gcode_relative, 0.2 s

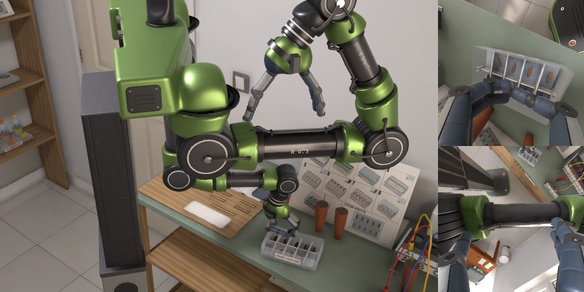R 245 -237 1645, 0 0 -100, 100 0 0, 126, tips 0 -75 146, 12 74 147, -12 74 147. L 430 145 933, 32 -21 -92, -81 45 -38, 0, tips 0 9 128, 12 -8 131, -12 -9 131. Base. Camera -68 -1083 2128, 17 83 -54, 98 -21 0

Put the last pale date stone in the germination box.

T1 G91 G1 X0.2 Y-0.3 Z-0.1
T2 G91 G1 X30.7 Y-30.2 Z-2.8 A0.1 B-1.8 C-2.4 S0.0
